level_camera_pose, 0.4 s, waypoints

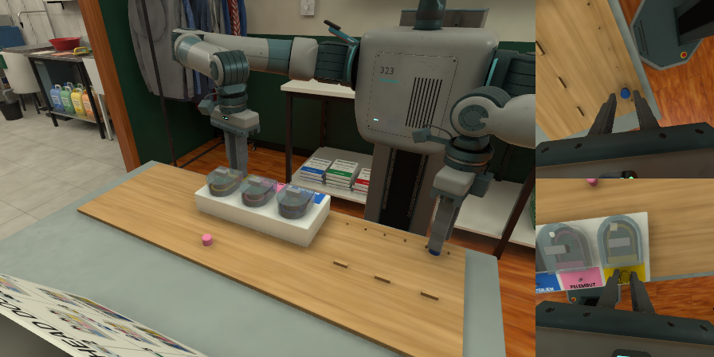R -87 394 718, 0 100 0, -72 0 70, 23. L 331 426 481, 0 100 0, 70 0 72, 36. Camera 1327, -1 50 86, 100 3 0
R478598430500600500428500570023 L583607370500600500570500572036

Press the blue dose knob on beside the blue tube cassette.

R478595429500600500429500570036 L583612371500600500569500573036
